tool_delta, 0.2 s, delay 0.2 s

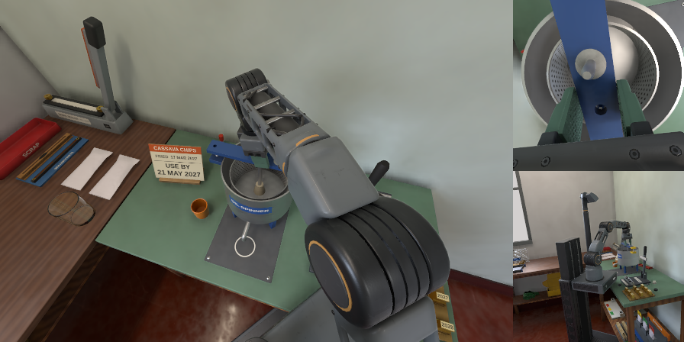R 21 440 356, 20 98 -6, -30 0 -95, 40. Base. Head 57 55. Camera 728, 0 82 57, 100 0 0

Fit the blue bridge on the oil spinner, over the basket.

R498500505500500500461 B500500500 E499500
